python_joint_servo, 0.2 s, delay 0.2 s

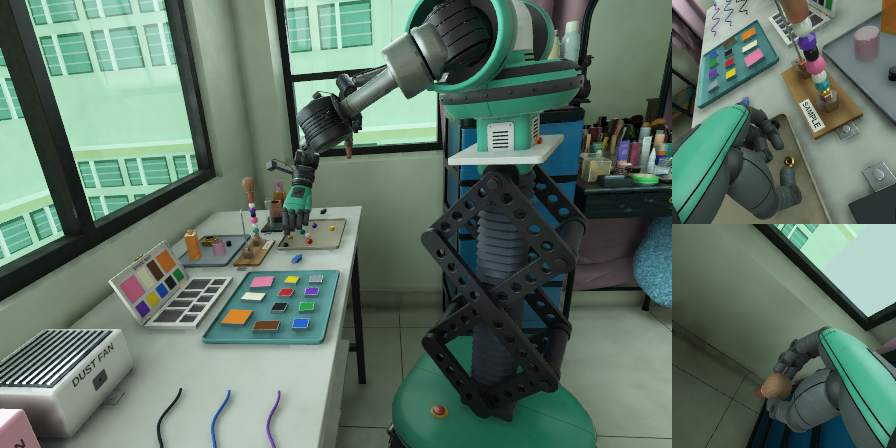R joints 96 35 -104 86 57 -92 114, 577 -223 207, 0 -2 -100, 50 -86 2, 26, tips 15 25 124, 23 66 125, 7 66 125, -10 43 56, -22 42 51. L joints 64 22 -88 64 -130 104 -10, 498 219 20, 15 10 -98, 49 -87 -1, 11, tips 17 -28 106, 17 -65 108, 6 -43 74, -10 -41 66, -22 -39 59. Torso joints 302. Base. Camera -242 971 414, 57 -75 -34, -81 -58 -8
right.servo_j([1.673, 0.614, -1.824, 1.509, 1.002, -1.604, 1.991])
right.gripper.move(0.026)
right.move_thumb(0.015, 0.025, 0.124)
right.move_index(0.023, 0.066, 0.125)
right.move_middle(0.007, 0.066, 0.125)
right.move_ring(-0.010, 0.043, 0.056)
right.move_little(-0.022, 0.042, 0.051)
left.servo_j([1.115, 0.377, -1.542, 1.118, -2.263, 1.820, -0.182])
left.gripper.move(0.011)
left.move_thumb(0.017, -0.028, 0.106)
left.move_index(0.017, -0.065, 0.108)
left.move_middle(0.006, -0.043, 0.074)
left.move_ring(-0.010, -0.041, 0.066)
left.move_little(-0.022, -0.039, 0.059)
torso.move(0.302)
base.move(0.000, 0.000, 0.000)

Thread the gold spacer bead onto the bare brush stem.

right.gripper.move(0.012)
right.move_thumb(0.016, 0.036, 0.122)
right.move_index(0.023, 0.061, 0.124)
right.move_middle(0.006, 0.061, 0.123)
right.move_ring(-0.010, 0.043, 0.055)
right.move_little(-0.021, 0.042, 0.051)
left.servo_j([1.102, 0.362, -1.549, 1.086, -2.269, 1.797, -0.186])
left.gripper.move(0.012)
left.move_index(0.018, -0.065, 0.108)
left.move_ring(-0.010, -0.041, 0.067)
left.move_little(-0.021, -0.039, 0.059)
